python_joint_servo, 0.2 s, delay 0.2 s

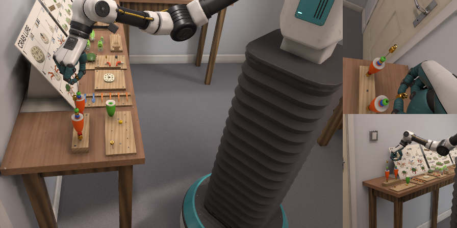R joints 37 35 70 48 -78 -32, 568 -457 182, 0 -1 -100, 93 36 -1, 1, tips 18 35 106, 19 56 108, 6 45 63, -10 42 56, -22 41 51. Torso joints 449. Base. Camera 949 247 691, -61 -49 -62, -68 72 10
arm.servo_j([0.639, 0.604, 1.229, 0.831, -1.366, -0.554])
arm.gripper.move(0.001)
arm.move_thumb(0.018, 0.035, 0.106)
arm.move_index(0.019, 0.056, 0.108)
arm.move_middle(0.006, 0.045, 0.063)
arm.move_ring(-0.010, 0.042, 0.056)
arm.move_little(-0.022, 0.041, 0.051)
torso.move(0.449)
base.move(0.000, 0.000, 0.000)

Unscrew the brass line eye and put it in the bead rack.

arm.servo_j([0.931, 0.574, 0.779, 0.938, -1.555, -1.192])
arm.gripper.move(0.000)
arm.move_thumb(0.018, 0.042, 0.103)
arm.move_index(0.020, 0.049, 0.104)
arm.move_middle(0.006, 0.045, 0.062)
arm.move_ring(-0.011, 0.042, 0.057)
arm.move_little(-0.021, 0.041, 0.051)
